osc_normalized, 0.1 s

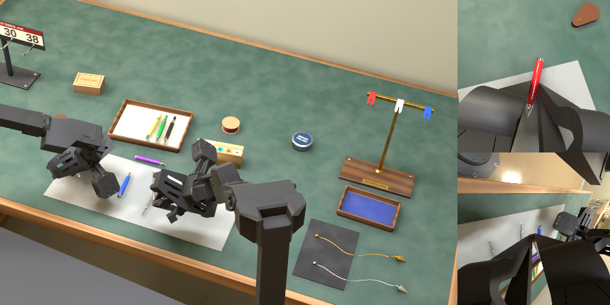R 341 -126 86, 9 72 -69, -37 66 65, 5. L 400 124 12, 21 46 -86, 91 -41 0, 9. Camera -502 -581 1220, 66 24 -72, 40 -91 6

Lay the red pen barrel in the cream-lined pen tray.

[0.000, 0.000, 0.000, 0.000, 0.000, 0.000, 0.98, -0.007, 0.002, 0.014, 0.000, 0.017, 0.008, 0.86]
